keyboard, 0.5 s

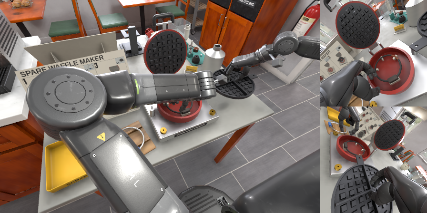R 345 457 548, -3 100 1, -93 -3 38, 15, tips 15 33 124, 24 64 125, 7 62 125, -10 43 56, -22 42 51. L 76 468 395, -1 100 -1, 44 0 -90, 28, tips 15 -25 125, 24 -68 125, 6 -69 125, -10 -40 66, -22 -39 60. Base. Camera 1394, 0 77 64, 100 0 0

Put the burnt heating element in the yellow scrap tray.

R> x15 L> d32 f51 w16 e2 x1
